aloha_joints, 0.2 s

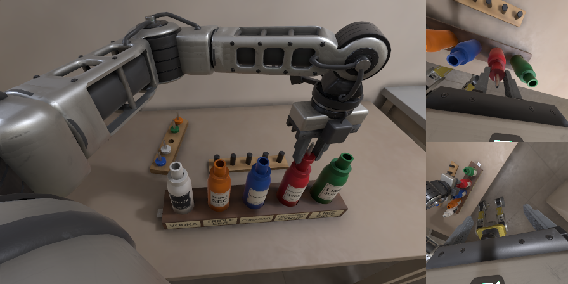R joints 158 27 -125 83 -34 103 -137, 368 -159 1303, 0 0 -100, 0 -100 0, 110. L joints 87 23 -84 94 -93 95 -64, 445 57 984, 1 -1 -100, 71 -70 1, 30. Torso joints 426. Base. Head 36 45. Camera 102 48 1302, 57 42 -71, 59 -81 0
[1.514, 0.407, -1.458, 1.642, -1.621, 1.657, -1.115, 0.28, 2.759, 0.466, -2.183, 1.445, -0.594, 1.802, -2.383, 1.00, 0.426, 0.000, 0.000, 0.000, 0.629, 0.785]

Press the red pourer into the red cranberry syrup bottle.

[1.482, 0.401, -1.484, 1.628, -1.645, 1.629, -1.125, 0.01, 2.749, 0.458, -2.184, 1.426, -0.595, 1.808, -2.392, 1.00, 0.424, 0.000, 0.000, 0.000, 0.627, 0.784]
